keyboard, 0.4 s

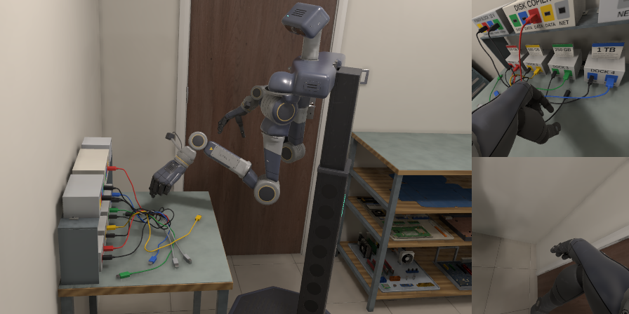R 33 700 2129, 0 100 0, -95 0 30, 96, tips 15 -12 123, 21 106 124, 4 106 125, -13 107 122, -28 104 102. L -223 750 1540, -26 95 19, 59 0 81, 10, tips 15 -29 125, 15 -65 125, 6 -43 74, -10 -40 66, -21 -39 59. Base. Camera 834, 3 36 93, 100 -8 0

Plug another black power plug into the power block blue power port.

L> a13 f7 s10 i4 q14 j7
